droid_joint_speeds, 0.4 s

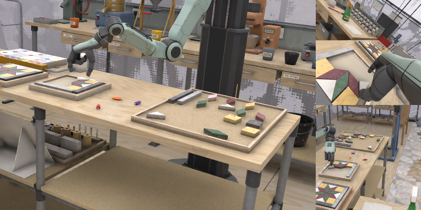R joints 11 25 93 -30 -85 40, 691 -213 73, 6 -10 -99, 54 -83 11, 40, tips 20 15 149, 20 96 150, 8 53 90, -13 49 80. Torso joints 664. Base. Camera 1836 1290 535, -71 -63 -31, -68 73 8

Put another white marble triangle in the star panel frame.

[0.24, -0.18, 0.24, 0.71, 0.41, -0.99, 0.67, 0.000, 0.001, 0.000, 0.000, 0.000, 0.000, 0.003, 0.000, 0.000, 0.000, -0.002, 0.001, 0.000, 0.000, 0.000, 0.000]
